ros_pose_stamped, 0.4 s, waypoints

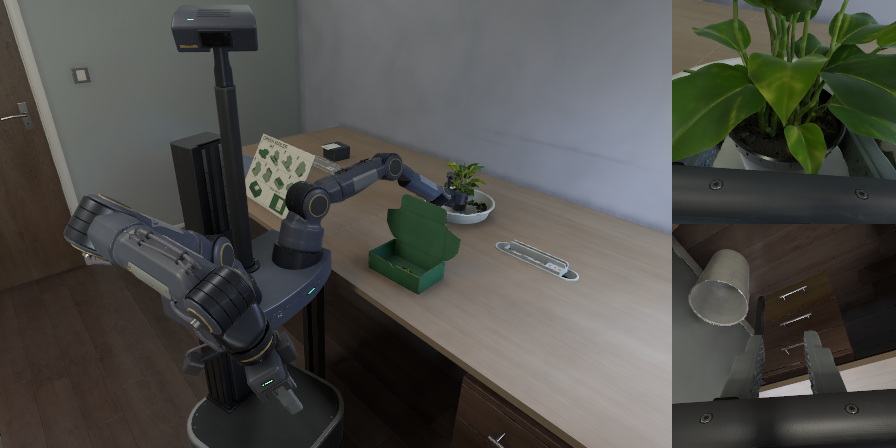R 499 -400 287, 23 30 -93, -79 61 0, 32. L 287 968 81, 5 95 -30, 100 -5 1, 85. Base. Camera 836 -759 848, -51 73 -46, 82 57 0
right_pose: {position: {x: 0.4991, y: -0.4005, z: 0.2873}, orientation: {x: -0.435, y: 0.880, z: 0.083, w: 0.170}}
right_gripper: {position: 0.0323}
left_pose: {position: {x: 0.2875, y: 0.9683, z: 0.0809}, orientation: {x: -0.582, y: -0.557, z: -0.431, w: 0.408}}
left_gripper: {position: 0.0851}
base: {forward: 0.0000, left: 0.0000, turn_left: 0.000}

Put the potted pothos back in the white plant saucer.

right_pose: {position: {x: 0.4991, y: -0.4008, z: 0.2872}, orientation: {x: -0.435, y: 0.880, z: 0.083, w: 0.170}}
left_pose: {position: {x: 0.2870, y: 0.9690, z: 0.0711}, orientation: {x: -0.581, y: -0.555, z: -0.432, w: 0.410}}
left_gripper: {position: 0.0825}
